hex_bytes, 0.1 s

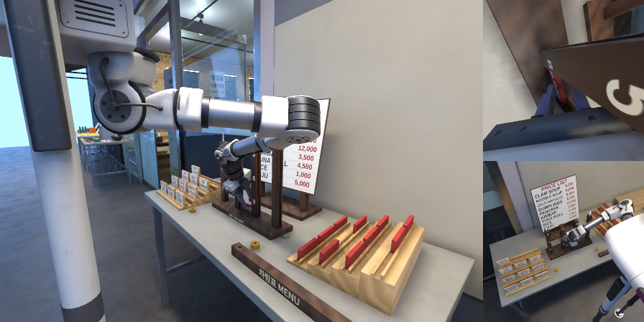R 20 321 858, 34 90 26, 72 -43 55, 31. Base. Camera 391, 0 18 98, 100 1 0

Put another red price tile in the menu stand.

7FF88D6D5800800800B8D800800800
